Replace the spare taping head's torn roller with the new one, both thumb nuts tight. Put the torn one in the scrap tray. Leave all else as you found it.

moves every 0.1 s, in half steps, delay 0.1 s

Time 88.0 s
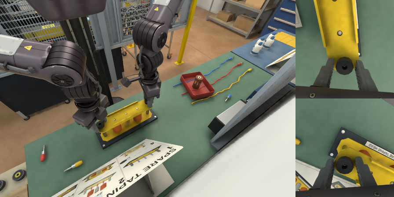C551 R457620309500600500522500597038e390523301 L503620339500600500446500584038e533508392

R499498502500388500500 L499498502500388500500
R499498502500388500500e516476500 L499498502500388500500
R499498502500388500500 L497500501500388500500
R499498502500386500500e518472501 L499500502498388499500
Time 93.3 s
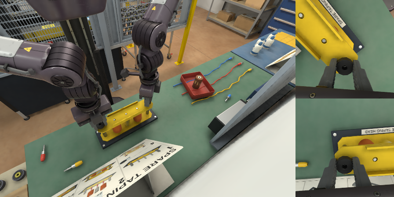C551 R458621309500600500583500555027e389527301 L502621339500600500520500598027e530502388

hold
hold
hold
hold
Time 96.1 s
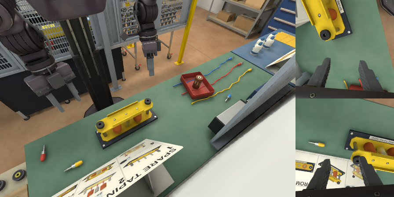C551 R437597316522595478562504578050e356513302 L505597360512595472489529595050e546498425

hold
hold
hold
hold
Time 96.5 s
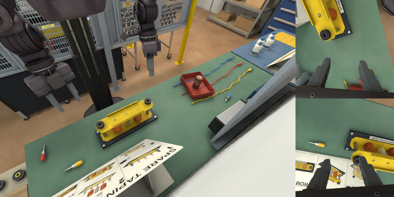C551 R437597316522595478562504578050e356513302 L505597360512595472489529595050e546498425

hold
hold
hold
hold
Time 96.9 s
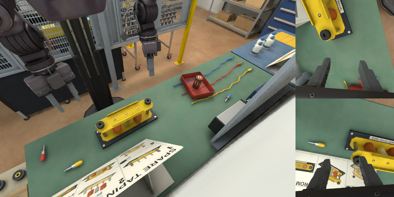C551 R437597316522595478562504578050e356513302 L505597360512595472489529595050e546498425

done
